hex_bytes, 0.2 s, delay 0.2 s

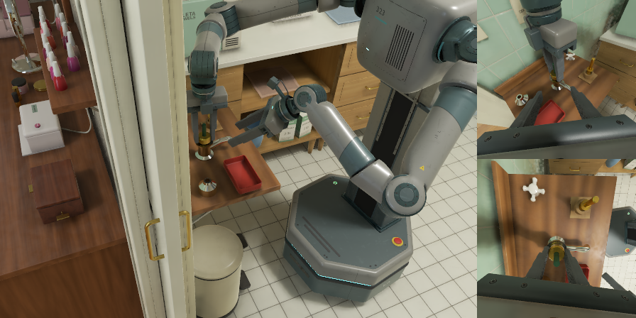R -63 921 1027, 0 100 0, 96 0 28, 39. L 36 878 998, -71 68 19, 26 0 97, 71. Camera 1858, 3 70 71, 100 -5 0

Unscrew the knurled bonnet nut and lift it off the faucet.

8008008007FF8022C4C56800800800800800800711
